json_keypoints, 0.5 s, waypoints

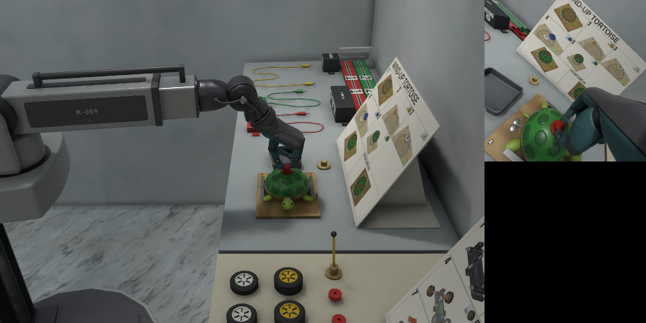R 695 -40 92, -3 1 -100, 99 -15 -3, 0, tips 15 32 122, 16 62 122, 7 32 73, -8 29 67, -16 31 59. Base. Camera 442 -1079 744, 11 85 -51, 99 -16 -5
{"arm": {"points": [698.8, -40.7, 211.5, 685.2, -38.1, 91.9, 705.0, -41.1, 91.3], "thumb": [14.8, 32.1, 122.2], "index": [15.8, 61.8, 122.0], "middle": [6.8, 32.3, 72.6], "ring": [-7.8, 28.8, 67.2], "little": [-16.3, 30.6, 58.9]}, "base": [0.0, 0.0, 0.000]}

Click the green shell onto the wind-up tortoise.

{"arm": {"points": [699.2, -40.5, 212.3, 685.7, -37.9, 92.6, 705.5, -40.9, 92.0], "thumb": [15.1, 34.7, 121.8], "index": [16.3, 59.9, 121.8], "middle": [6.7, 32.2, 72.4], "ring": [-7.8, 28.8, 67.1], "little": [-16.3, 31.6, 58.9]}}
